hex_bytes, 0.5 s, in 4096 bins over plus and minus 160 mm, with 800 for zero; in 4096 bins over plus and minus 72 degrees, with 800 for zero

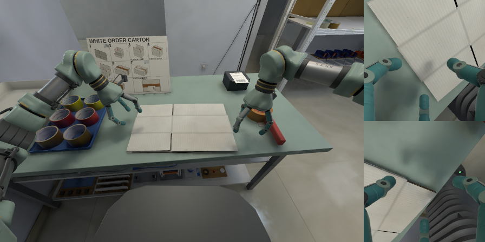R 252 420 378, -14 97 -20, 3 -20 -98, 99, tips 0 -58 147, 50 29 147, -50 29 147. L -223 422 450, 42 91 0, 91 -42 1, 80, tips 0 48 147, 42 -24 147, -41 -24 147. Base. Head 0 46. Camera 505, 0 72 69, 100 0 0

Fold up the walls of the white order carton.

78A7959E28008008004D480080080080080080080080080081679B9F67E38097F86F4800800800800800800800800800800800800800800
